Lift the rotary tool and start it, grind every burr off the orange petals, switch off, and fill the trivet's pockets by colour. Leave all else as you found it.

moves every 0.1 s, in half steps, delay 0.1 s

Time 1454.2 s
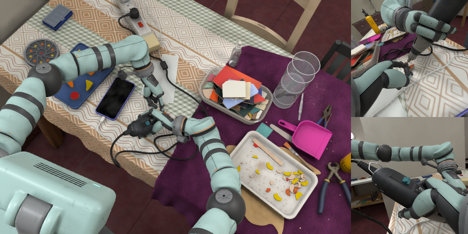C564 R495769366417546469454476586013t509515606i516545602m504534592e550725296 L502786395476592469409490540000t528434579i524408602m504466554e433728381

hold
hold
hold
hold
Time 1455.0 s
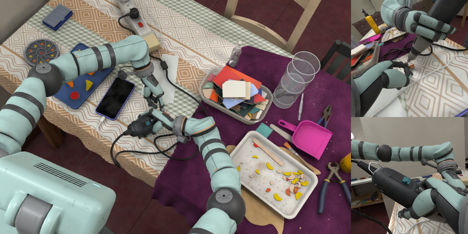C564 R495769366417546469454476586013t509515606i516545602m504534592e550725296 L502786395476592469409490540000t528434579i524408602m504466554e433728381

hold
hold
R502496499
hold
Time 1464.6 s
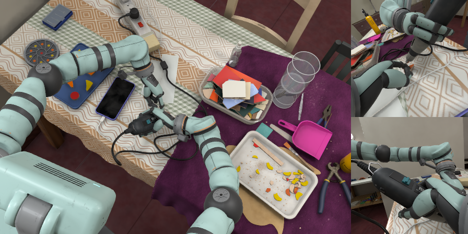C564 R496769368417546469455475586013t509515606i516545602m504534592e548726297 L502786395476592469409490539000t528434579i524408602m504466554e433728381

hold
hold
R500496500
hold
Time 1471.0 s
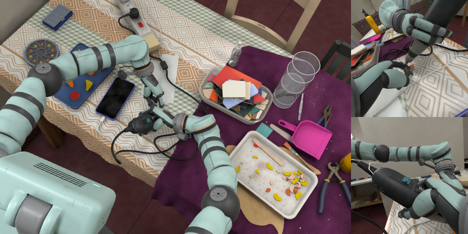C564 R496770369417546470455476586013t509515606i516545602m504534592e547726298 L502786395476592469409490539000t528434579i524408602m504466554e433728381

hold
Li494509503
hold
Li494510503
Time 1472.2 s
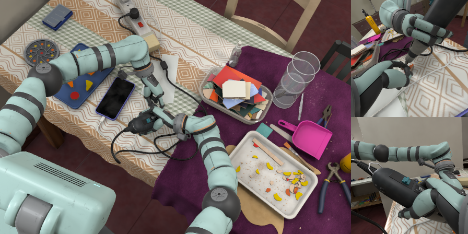C564 R496770369416546470456476586013t509515606i516545602m504534592e547726298 L502786395476592469409490539000t528434579i524408602m504466554e433728381

R502496499
hold
hold
hold
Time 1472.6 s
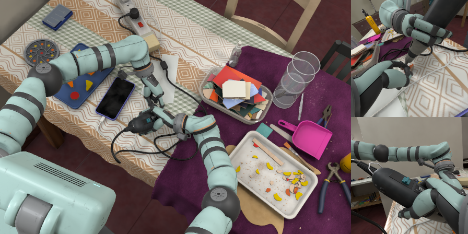C564 R496770369416546470456476586013t509515606i516545602m504534592e547726298 L502786395476592469409490539000t528434579i524408602m504466554e433728381

hold
hold
R500496500
hold
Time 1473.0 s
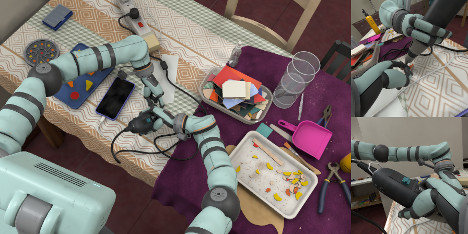C564 R496770369416546470456476586013t509515606i516545602m504534592e547726298 L502786395476592469409490539000t528434579i524408602m504466554e433728381

hold
hold
R502496499
hold
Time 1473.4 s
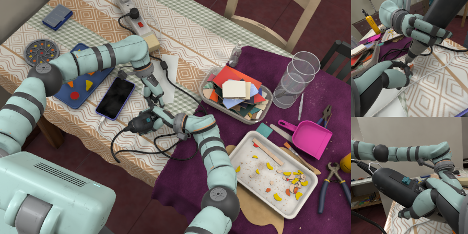C564 R496770369416546470456476586013t509515606i516545602m504534592e547726298 L502786395476592469409490539000t528434579i524408602m504466554e433728381

Li494509503
hold
hold
hold
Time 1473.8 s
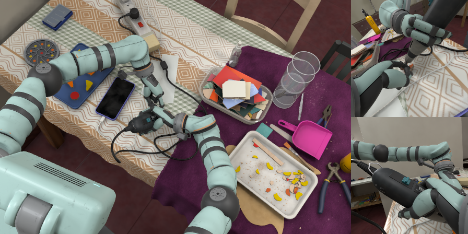C564 R496770370416546470456476586013t509515606i516545602m504534592e546726298 L502786395476592469409490539000t528434579i524408602m504466554e433728381

hold
hold
R502496499
hold
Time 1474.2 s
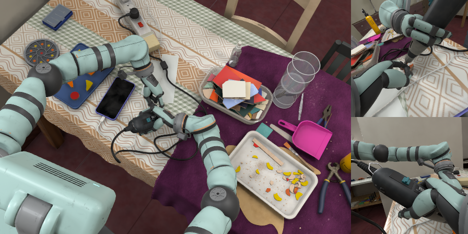C564 R496770370416546470456476586013t509515606i516545602m504534592e546727298 L502786395476592469409490540000t528434579i524407602m504466554e433728381

hold
Li494510503
hold
hold
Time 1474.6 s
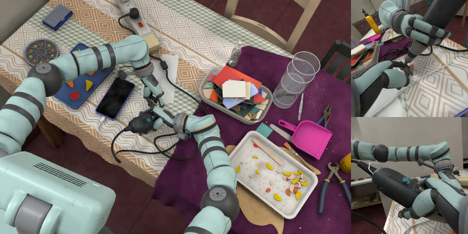C564 R496770370416546470456476586013t509515606i516545602m504534592e546727298 L502786395476592469409490540000t528434579i524407602m504466554e433728381

R504494499
R507492496
R517486486
R526480475499502498500
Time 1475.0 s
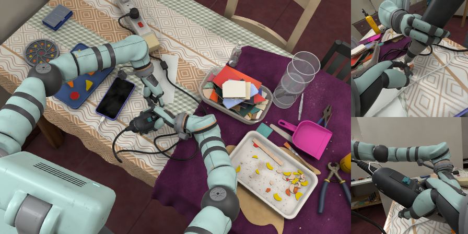C564 R497770369416546470456476586013t509515606i516545602m504534592e547726298 L502786395476592469409490539000t528434579i524407602m504466554e433728381

R538472458497504497500
R540468448497504497500 Li493511503
R527476464
R510488487499500498500
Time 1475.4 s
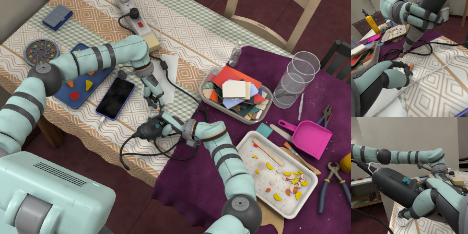C564 R503765361416547472458477588013t508515606i516545602m504534592e559720290 L502786395476592469409490540000t528434579i524408602m504466554e433728381

Li494510503
hold
hold
R502496499
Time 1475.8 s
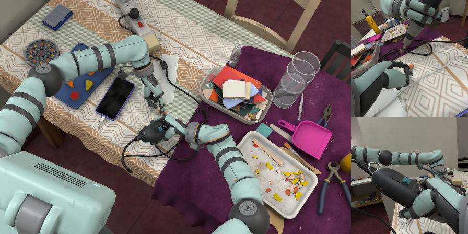C564 R504764360416547472458478588013t508515606i516545602m504534592e561718288 L502786395476592469409490540000t528434579i524408602m504466554e433728381

R513488484 L496510495
R532474457497504497500 L495498497
R546462437496506495500 L496486495506496508500
R550458429496506495500 L500474494508488506500i496509503
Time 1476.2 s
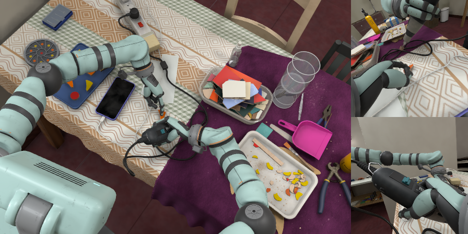C564 R508762356416547472459479589013t508515606i516545602m504534592e565715284 L502786395475592469409489540000t528434579i522409602m504466554e433728382

R547458431496506495500 L502472493510476505500i497504501
R544460434496504495500 L505480490513460502500i504495499
R536468446497504497500 L508490488514448501500i505494498
R524478464 L511494488515444503500i505494498
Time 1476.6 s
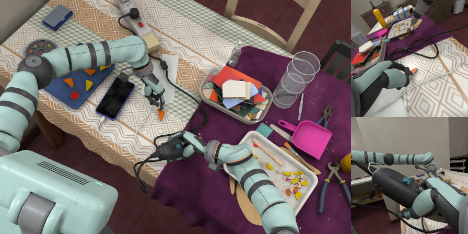C564 R518754342416549475463483591013t508515606i516545602m504534592e576705268 L503782394478593471404484521000t528434579i518416605m504466554e425723384

R513486478499500498500 L512494490517444501500i503495498
L512494490516444500500
R500494497 L512494490514446501500e500462503
L511494488514446501500
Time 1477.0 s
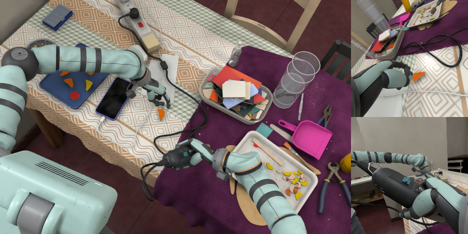C564 R521751336416549476464484592013t508515606i516545602m504534592e578702262 L507781392488596476404483477000t528434579i524409602m504466554e419716385

R500496497 L511492488516444500500
L512494490516444500500
L512494490517444501500
L514494488515444503500
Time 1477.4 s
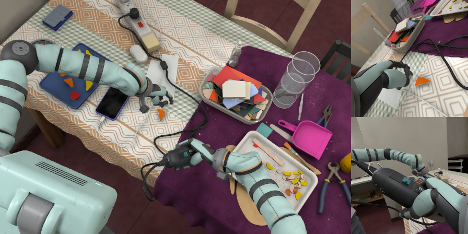C564 R522751336416549476464484592013t508515606i516545602m504534592e578702262 L509780391496599483422487439000t528434579i524408602m504466554e421710386

L514494488514444501500
L514492488516444500500
L511494488514450501500
L509494489511460501500
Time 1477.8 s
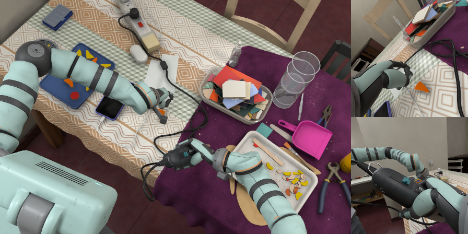C564 R522752336416549476464484592013t508515606i516545602m504534592e578702262 L513779389500600494454495411000t528434579i524408602m504466554e432710384

L505496493508474501500
hold
hold
hold
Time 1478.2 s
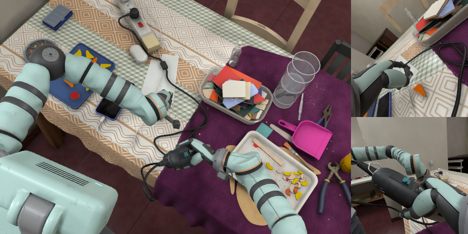C564 R522752336416549476464484592013t508515606i516545602m504534592e578702262 L514779388500600500473500404000t528434579i524408602m504466554e439710383

hold
hold
hold
hold
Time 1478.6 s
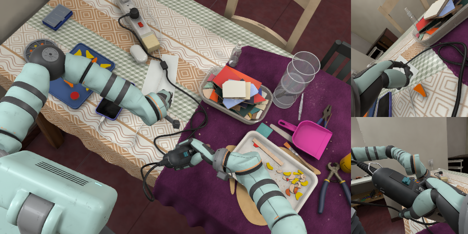C564 R522752336416549476464484592013t508515606i516545602m504534592e578702262 L514779388500600500473500404000t528434579i524408602m504466554e439710383

hold
L499496498500498500500
L501496502
L508498509500494500500
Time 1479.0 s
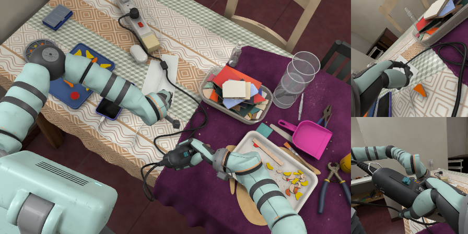C564 R522752336416549476464484592013t508515606i516545602m504534592e578702262 L514779388500600500474500404000t528434579i524408602m504466554e439710382

L518498521500488500500
L530496535500484500500
L532496538500482500500
L526498531500484500500
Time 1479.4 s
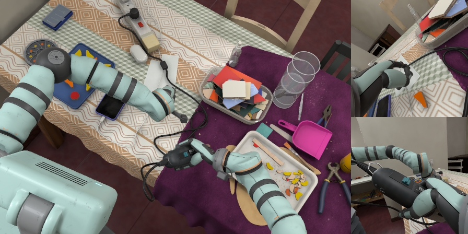C564 R522752336416549476464484592013t508515606i516545602m504534592e578702262 L519779393500600500481500402000t528434579i524408602m504466554e443711381

L517498520502490499500
R496494498 L506496508
hold
hold
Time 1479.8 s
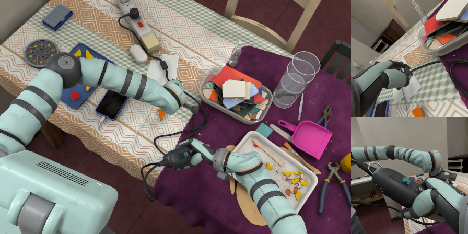C564 R522752336416549476464484592013t508515606i516545602m504534592e578702262 L523779398500600500489500401000t528434579i524408602m504466554e448712379

hold
L494498500499506498500
L490498498496516498500
L482498497492530499500
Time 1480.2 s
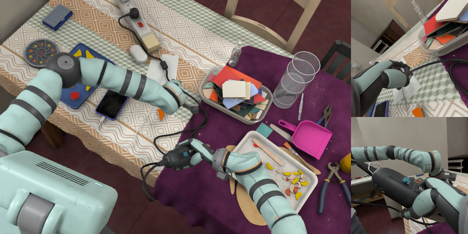C564 R522752336416549476464484592013t508515606i516545602m504534592e578702263 L523779398500600499485499401000t528434579i524408602m504466554e446712380

L476498499487542498500
L473498499486550496500e440500519
L473498499486552496500
L475500498486552496500
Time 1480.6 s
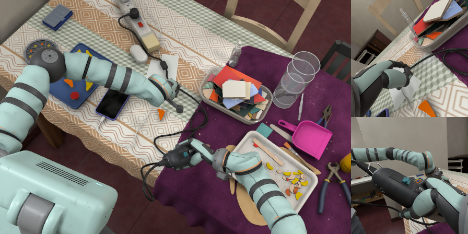C564 R521752336416549476464484592013t508515606i516545602m504534592e578702262 L519780398500600491459492409000t528434579i524408602m504466554e436712383

L473500496486552496500
L473500496485552497500
L475498498483554496500
L475500498485554494500
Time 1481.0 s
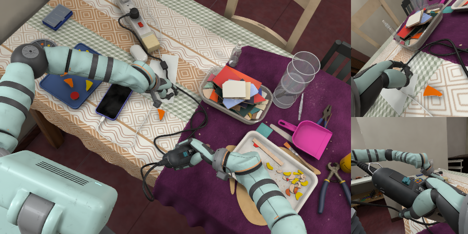C564 R521751336416549476464484592013t508515606i516545602m504534592e578702262 L513780397497598481427485433000t528434579i524408602m504466554e425713385

L475500498486552496500
L475500498486552496500
L475500498486554496500
L475500495486554496500
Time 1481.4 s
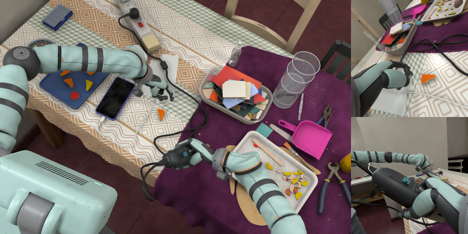C564 R521752336416549476464484592013t508515606i516545602m504534592e578702262 L507781397490595472405482474000t528434579i524408602m504466554e420719385

L476500494486554496500
L476500494486552496500
L479498494487548498500
L483498496493536498500
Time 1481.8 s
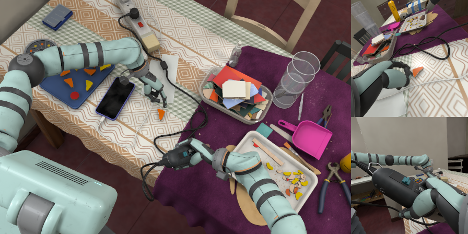C564 R521752336416549476464484592013t508515606i516545602m504534592e578702262 L503781396482593468402484510000t528434579i524408602m504466554e422724384

L489496496496522498500
L495496497497510500500
L497496497
hold
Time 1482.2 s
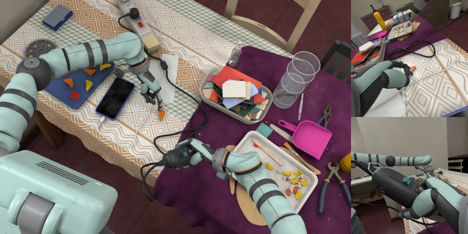C564 R521752336416549476464484592013t508515606i516545602m504534592e578702262 L500782396477592468405487529000t528434579i524408602m504466554e426726383

hold
hold
hold
hold
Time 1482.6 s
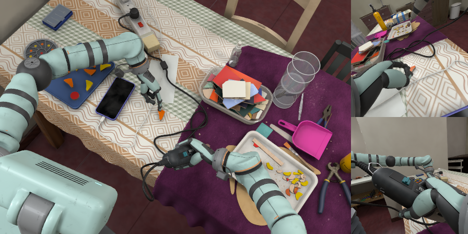C564 R521752336416549476464484592013t508515606i516545602m504534592e578702262 L500782396477592468405486529000t528434579i524408602m504466554e426726383

hold
hold
hold
hold
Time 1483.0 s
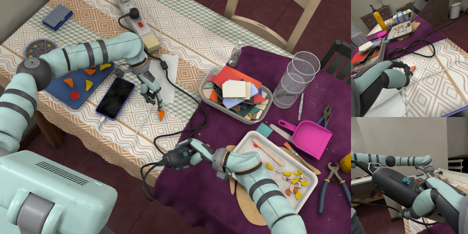C564 R521752336416549476464484592013t508515606i516545602m504534592e578702262 L500782396477592468405486529000t528434579i524408602m504466554e426726383

hold
R494496502 L500506497
R489498509500502500500 L502514496501502502500
R481502518501502502500 L502518496
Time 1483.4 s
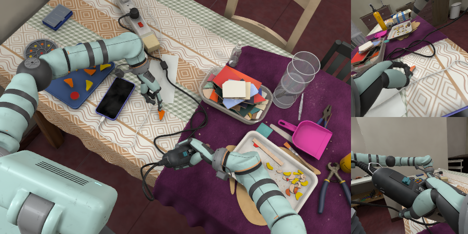C564 R521752337416549476464484592013t508515606i516545602m504534592e578702263 L500782396477592468405486529000t528434579i524408602m504466554e427726383

R474504525504502502500 L500516497
R468506527 L499514496
R466506528501504502500 L497514497
R466506531503504503500 L496516498
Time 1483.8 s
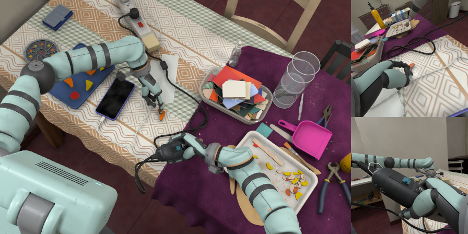C564 R516753342415548477465482592013t508515606i516545602m504534592e576705268 L501786396477592468405486530000t528434579i526406601m504466554e428728382

R468506533504504502500 L497516497
R469508534504504502500 L497516497i496504502
R470508533503502503500 Li496505502
R470506533503502503500 Li495505502
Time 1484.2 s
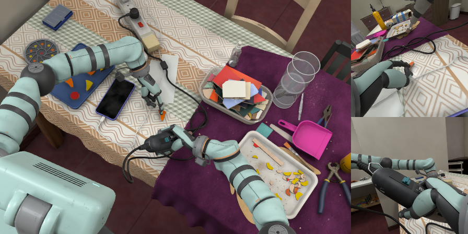C564 R508756350414547480468479592013t508515606i516545602m504534592e572710275 L501787396479592467405489529000t528434579i529404600m504466554e428729382

R469506532503504503500 L498512494i494506503
R471506527504504502500 Li493506503
R474506525 Li492506503
R480506520503502500500 Li491508503
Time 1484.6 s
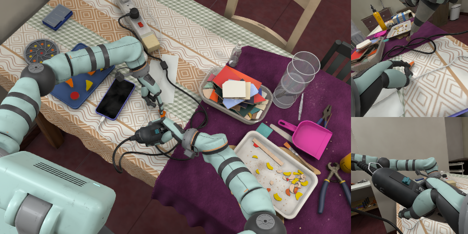C564 R501758357412545482470477592013t508515606i516545602m504534592e568715281 L501787396480592467405490529000t528434579i529405600m504466554e428729382

R486504512
R491504508500502500500 Li491509503
R492504506 Li491509503
R491506505 Li490509503
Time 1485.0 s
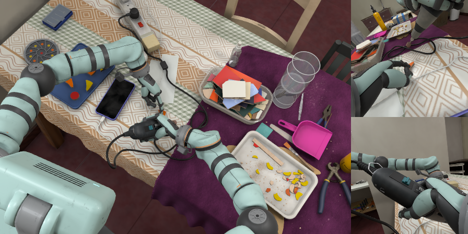C564 R497760361412544484471476592013t508515606i516545602m504534592e564719285 L501787396480592467405490530000t528434579i528405600m504466554e428730382

R493504504
R494504505 Li490508503
R492504506 Li489509503
R492504506
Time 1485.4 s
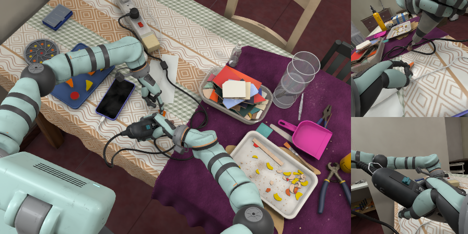C564 R496762362412544484471476593013t508515606i516545602m504534592e563720286 L501787396480592467405490530000t528434579i527405600m504466554e429730382

R494504505 Li489509504
R494506505 Li488510504
R492506506 Li488511504
R492504506
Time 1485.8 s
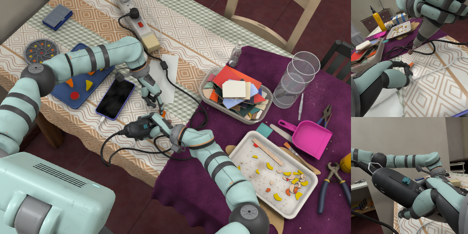C564 R494764363412544484471476592013t508515606i516545602m504534592e561722288 L501787396480592467405490530000t528434579i526405601m504466554e429730382

R494504505 Li488512504
R495502504 Li488513503
R498500501
R500498500
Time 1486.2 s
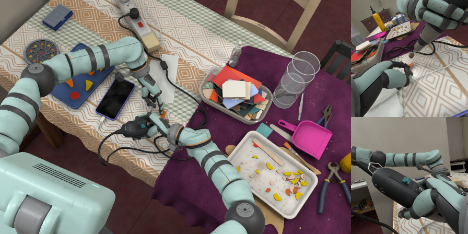C564 R492766364412544484471476592013t508515606i516545602m504534592e559723289 L501786395480592467405490531000t528434579i525406602m504466554e429730382

hold
Li489513503
hold
hold
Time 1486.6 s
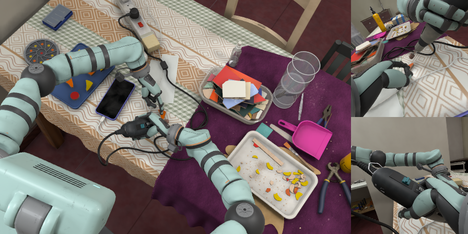C564 R492766364412544484471476593013t508515606i516545602m504534592e559723289 L501786395480592467405490531000t528434579i525406601m504466554e429730382

Li488514504
R503498503
hold
Li489515504
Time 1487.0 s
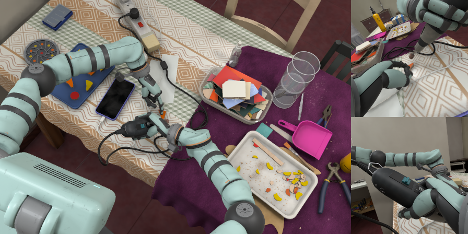C564 R492766364412544484471476593013t508515606i516545602m504534592e559723289 L501786395480592467405490531000t528434579i524406602m504466554e429730382

hold
hold
hold
hold
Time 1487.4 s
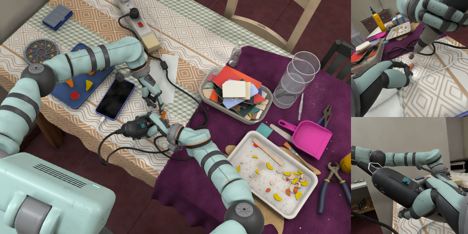C564 R492766364412544484471476593013t508515606i516545602m504534592e559723289 L501786395480592467405491531000t528434579i524407602m504466554e429730382

R503502500499494498500
R503508500499490498500
R500510500500490497500
R498508501502492499500
